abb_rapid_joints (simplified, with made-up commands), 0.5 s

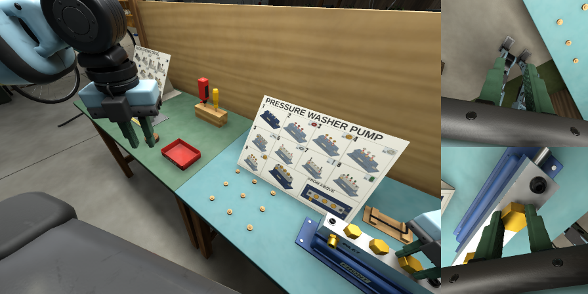R joints 104 71 -87 128 87 -90 117, 372 -316 137, 0 0 -100, -86 -51 0, 26. L joints 145 62 -100 125 117 -99 88, 352 275 314, -1 0 -100, 42 -91 0, 24. Torso joints 462. Base. Camera 157 28 545, 69 25 -68, 34 -94 0
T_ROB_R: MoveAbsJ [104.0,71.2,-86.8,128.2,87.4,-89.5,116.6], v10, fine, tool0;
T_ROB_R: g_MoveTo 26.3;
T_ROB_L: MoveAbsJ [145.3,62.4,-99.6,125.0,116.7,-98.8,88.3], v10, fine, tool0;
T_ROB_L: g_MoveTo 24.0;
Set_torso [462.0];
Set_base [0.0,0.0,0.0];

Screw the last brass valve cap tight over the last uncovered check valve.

T_ROB_R: MoveAbsJ [103.1,71.1,-86.5,128.0,87.0,-89.3,166.6], v10, fine, tool0;
T_ROB_R: g_MoveTo 37.3;
T_ROB_L: MoveAbsJ [145.1,62.4,-99.8,125.0,116.5,-98.6,88.2], v10, fine, tool0;
Set_torso [463.1];
Set_base [-0.1,0.1,0.0];
